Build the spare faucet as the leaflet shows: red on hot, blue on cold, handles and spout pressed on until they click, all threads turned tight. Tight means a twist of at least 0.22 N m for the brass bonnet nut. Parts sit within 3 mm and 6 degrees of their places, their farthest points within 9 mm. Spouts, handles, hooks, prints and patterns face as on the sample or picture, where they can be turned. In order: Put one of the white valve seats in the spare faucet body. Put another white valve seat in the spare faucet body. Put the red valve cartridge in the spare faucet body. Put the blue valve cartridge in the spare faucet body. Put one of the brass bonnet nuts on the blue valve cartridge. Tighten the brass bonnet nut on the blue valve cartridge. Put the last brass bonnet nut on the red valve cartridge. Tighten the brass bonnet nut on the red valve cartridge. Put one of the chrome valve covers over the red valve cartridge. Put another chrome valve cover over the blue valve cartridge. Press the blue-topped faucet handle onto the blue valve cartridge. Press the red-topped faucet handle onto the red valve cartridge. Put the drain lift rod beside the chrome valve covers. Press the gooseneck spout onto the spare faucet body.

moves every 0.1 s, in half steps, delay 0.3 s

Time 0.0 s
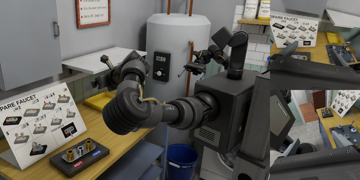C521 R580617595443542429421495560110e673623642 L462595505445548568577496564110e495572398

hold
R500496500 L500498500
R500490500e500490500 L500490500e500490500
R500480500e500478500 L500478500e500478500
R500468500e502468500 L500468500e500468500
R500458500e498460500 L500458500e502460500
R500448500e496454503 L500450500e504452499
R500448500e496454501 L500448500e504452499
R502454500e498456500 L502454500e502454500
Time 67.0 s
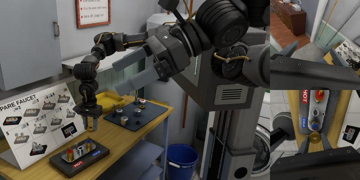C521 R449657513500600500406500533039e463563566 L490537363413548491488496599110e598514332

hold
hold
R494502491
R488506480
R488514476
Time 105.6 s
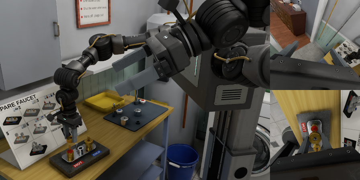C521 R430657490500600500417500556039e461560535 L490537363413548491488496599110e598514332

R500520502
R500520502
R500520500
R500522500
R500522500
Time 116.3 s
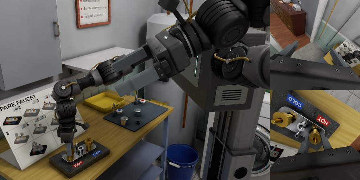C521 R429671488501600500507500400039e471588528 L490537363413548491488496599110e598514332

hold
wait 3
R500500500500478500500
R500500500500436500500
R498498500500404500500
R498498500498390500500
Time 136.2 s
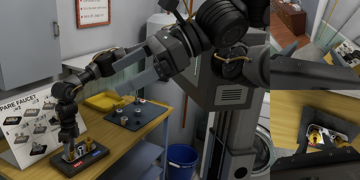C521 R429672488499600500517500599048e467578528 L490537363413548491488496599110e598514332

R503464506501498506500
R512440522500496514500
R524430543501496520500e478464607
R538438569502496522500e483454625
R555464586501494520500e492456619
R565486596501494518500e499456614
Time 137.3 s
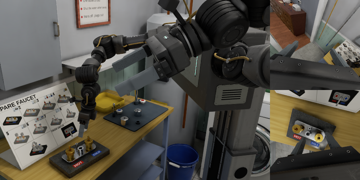C521 R442657509477597501511502599068e463565564 L490537363413548491488496599110e598515332

R566506598501494518500
R563512597501494518500
R565518594501496518500
R562522591501496518500
R551522574500496514500
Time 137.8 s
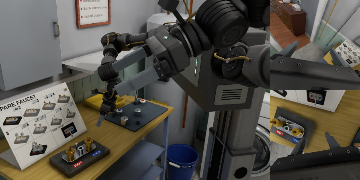C521 R461658536460592500506502600068e475568593 L490538362413548491488496599110e598514332

R538516554502498510500
R526512536499498508500
R521512529499498508500
R520510533501498508500e608524565
R520508535499496508500e600526548
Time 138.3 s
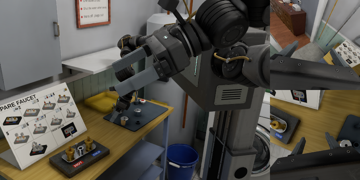C521 R473662554450587500503502600068e498575618 L490537363413548491488496599110e598514332

R523510541500496510500e592528537
R522512545500496510500e579526525
R522514547500498512500
R527518550500498512500
R540524566501496516500
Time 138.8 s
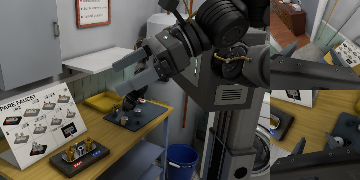C521 R479665562446584500502501600068e517579628 L490537363413548491488496599110e598514332

R547524573501496516500
R541520564500496514500
R525512540502498510500
R511506516501500506500
hold
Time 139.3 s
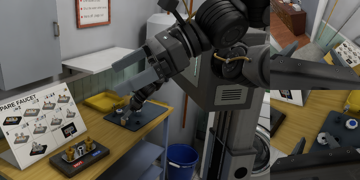C521 R488670576438578499499501600068e531581632 L490538362413548491488496599110e598514332

hold
hold
hold
R494506501
R486514500
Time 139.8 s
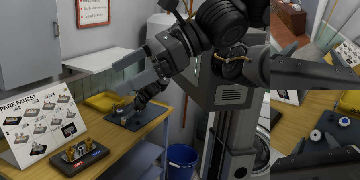C521 R491671581434575498498500600068e534582633 L490538362413548491488496599110e598514332

R475528498
R471538497
R479538497
R490528500
hold
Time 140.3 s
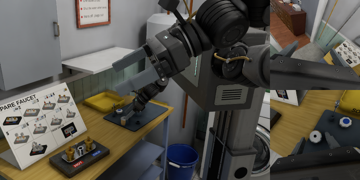C521 R489674581434575499498500600068e533583632 L490537363413548491488496599110e598514332

hold
hold
hold
hold
R500502500500500498460
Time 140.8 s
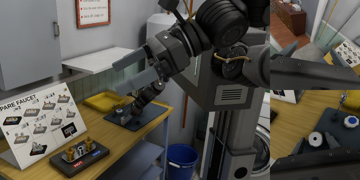C521 R486680581434575498498500600068e531586630 L490537363413548491488496599110e598514332

R500500500500500498460
R500500500500500500460
R500500500500500500460
R500500500500500500460
R500500500500500500490
R500500500500500500490
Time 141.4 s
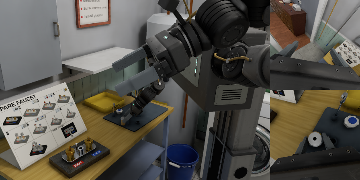C521 R486680581434575498498500600048e531585630 L490537363413548491488496599110e598514332

R500500500500500500490
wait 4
R500484500
R499468496
R488458476500496500500
R473458452500492500500
R457464424500486500500
R448470408500482500500
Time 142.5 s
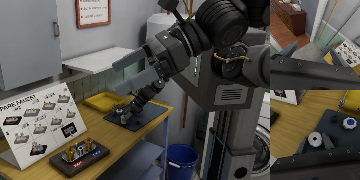C521 R486676580435576499498500600048e532584631 L490537363413548491488496599110e598514332

R444474398500480500500
R444472396498480500500e446522469
R444470398498480500500e439516466
R444470400500482500500e435510464
R446468400500482500500e430506459
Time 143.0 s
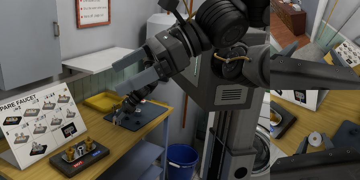C521 R475668560435576490485500599048e525586628 L490537363413548491488496599110e598514332

R446468400500480500500
R446466400500480498500
R446464400500480498500
R447464402500480498500
R449466401500480500500
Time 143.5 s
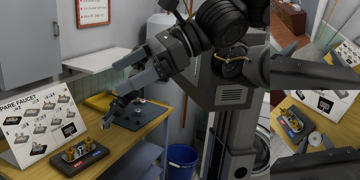C521 R461660535437575479469500595048e509589618 L490537363413548491488496599110e598514332

R449472403502482500500
R452478407502482500500
R461488428500486498500
R475496448500490498500
R490500475500494500500
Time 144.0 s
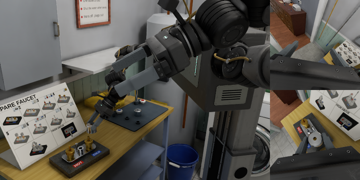C521 R447652511441575470454500589048e488587601 L490537363413548491488496599110e598514332

hold
R500500502
hold
hold
hold
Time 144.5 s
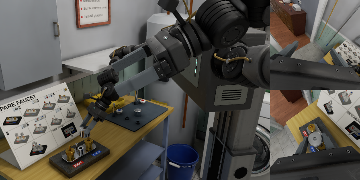C521 R443651502444576466448500586048e481587591 L490537363413548491488496599110e598514332

hold
hold
R493500493
R483500483
R463500464
R449502450e470496444
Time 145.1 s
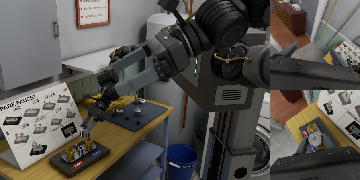C521 R443651502444575466448500586048e481587592 L490537363413548491488496599110e598514332

R441504441
R442506445
R459512460
R476516478
R493522493
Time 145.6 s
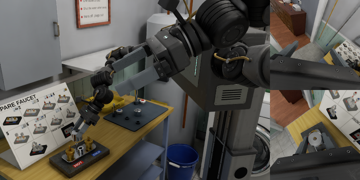C521 R432652491444576466448500586048e475587579 L490537362413548491488496599110e598514332

R498528498
R502532500500502500500
R502534500
R502534500
R500530502
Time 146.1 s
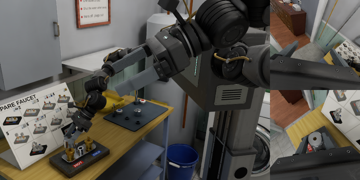C521 R427658487444576466448500586048e475590574 L490537363413548491488496599110e598514332

R500526502
R500522502
R500524500
R500526500
R500526500
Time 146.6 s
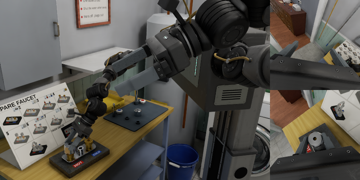C521 R427665487444576467449500586048e476593573 L490537363413548491488496599110e598514332

R500522500
R502514500
hold
hold
hold
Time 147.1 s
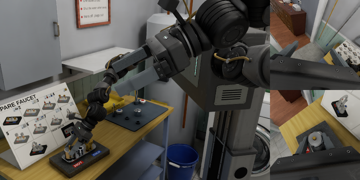C521 R427671487444576467449500586048e478596572 L490537362413548491488496599110e598514332

R500500500500500500514
hold
hold
hold
hold
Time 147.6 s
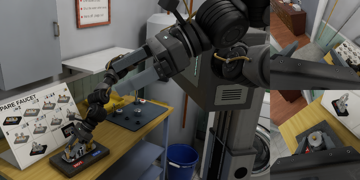C521 R427671487444576467449500586062e478596572 L490537363413548491488496599110e598514332

hold
R500482500500502500506
R501462504500504500500
R505430515500510500500
R513412530500514500500
R526416558500516500500
R539438583500518500500
R550466603500518500500
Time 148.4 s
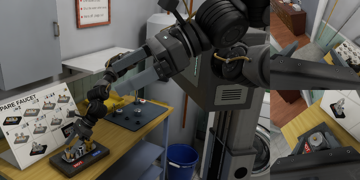C521 R428665488443576468452500588068e477594574 L490538362413548491488496599110e598514332

R553486609500516500500
R556498612502514500500e544482592
R556502612502514500500
R556502612500514500500
R556502612500516500500
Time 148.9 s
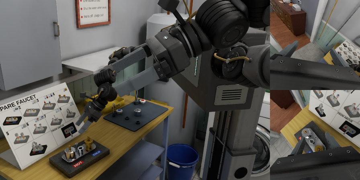C521 R437651508438575476465500594068e482589591 L490537363413548491488496599110e598515332

R555500610500514500500
R557502610500514500500
R557504608500514500500
R561506607500514500500
R562508603500514500500
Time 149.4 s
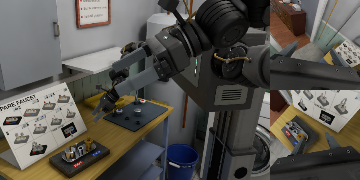C521 R451651535436575484476500597068e498583614 L490537363413548491488496599110e598515332

R566514600500516500500
R569520596500516502500
R573526593500514502500
R576530590500514502500
R578532586500516502500
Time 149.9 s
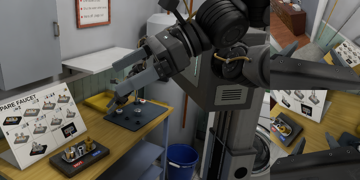C521 R467653561435576492488500599068e522576631 L490537363413548491488496599110e598515332

R582536585500516502500
R582536585500516502500
R582536585500514500500
R581536583500516500500
R579534582502514500500
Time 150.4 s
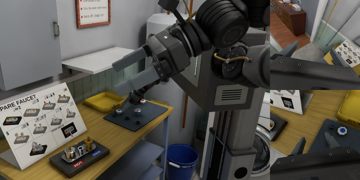C521 R488661585434575501502500600068e536572637 L490537363413548491488496599110e598514332

R576534576502514500500e516510499
R559526561500512500500
R540518542500508500500
R522510521
hold
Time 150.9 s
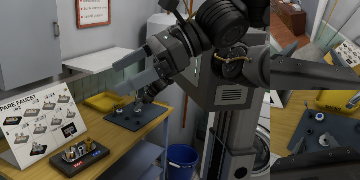C521 R506669603435576508512500599068e541572638 L490537363413548491488496599110e598514332

R500500500
hold
hold
R494506501
R486514502
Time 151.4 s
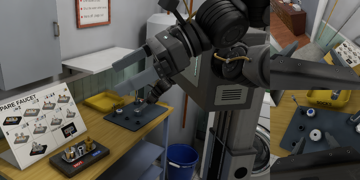C521 R512671608435576510516500599068e542572637 L490537363413548491488496599110e598514332

R478528504
R477536506
R483536505
R490526502
R498514500
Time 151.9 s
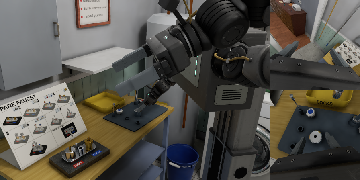C521 R509675609435575510516500599068e542574637 L490537363413548491488496599110e598514332

hold
hold
hold
R500500500
R500500500500500500460
R500500500500500502460
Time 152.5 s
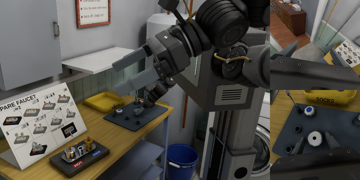C521 R507680609435576510516500599068e541577636 L490537363413548491488496599110e598514332

R500500500500500502460
hold
R500500500500500500460
R500500500500500500490
R500500500500500500490
R500500500500500500490
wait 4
R500484500
R497468494
R485456474500494500500
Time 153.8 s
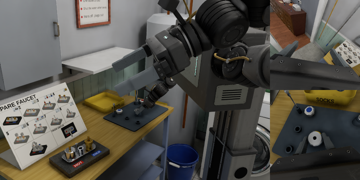C521 R507680610435575511516500599048e541577636 L490537363413548491488496599110e598514332

R469456449500488500500
R452462423500482500500
R439468405500478500500
R435472395498474500500
R435472393498474500500
